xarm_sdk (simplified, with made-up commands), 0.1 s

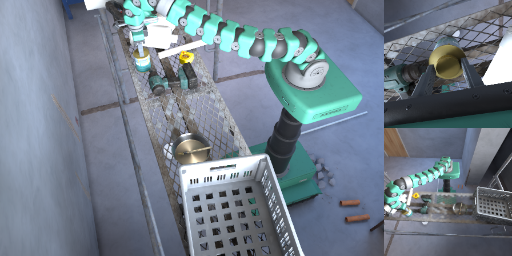R 666 -368 110, 0 0 -100, -6 -100 0, 50. Camera 786 790 1055, -17 -56 -81, -95 32 -2
arm.set_servo_cartesian([665.6, -368.0, 110.5, 179.8, 0.1, -3.6])
arm.set_gripper_position(384)

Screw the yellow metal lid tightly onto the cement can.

arm.set_servo_cartesian([665.5, -368.7, 106.9, 180.1, 0.2, -3.7])
arm.set_gripper_position(402)
